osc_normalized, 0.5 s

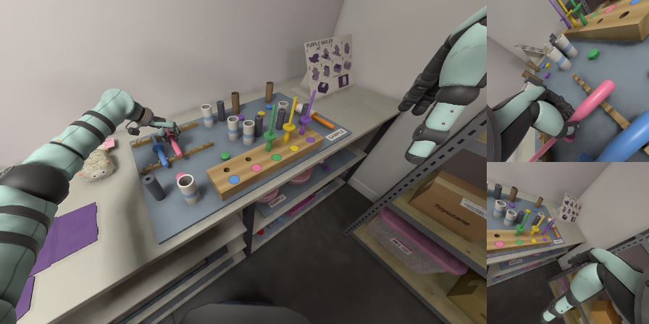R 332 -159 1206, -3 0 -100, 86 -51 -3, 81, tips 13 -10 103, 18 89 104, 3 90 105. L 675 309 884, 0 1 -100, -59 81 0, 9, tips 13 -28 104, 18 -49 105, 3 -50 105. Base. Head 3 36. Camera 185 5 1302, 68 4 -74, 4 -100 -1

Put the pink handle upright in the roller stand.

[-0.002, 0.000, 0.001, 0.000, 0.000, 0.000, -1.00, 0.000, 0.000, 0.000, 0.000, 0.000, 0.000, 0.000, 0.000, 0.000, -0.030, -0.092, 0.554, 0.249, -0.246, 0.092, 1.00, 0.000, 0.000, 0.000, 0.000, 0.000, 0.000, 0.000, 0.007, 0.000, 0.000, 0.000, 0.000, 0.000, 0.000]
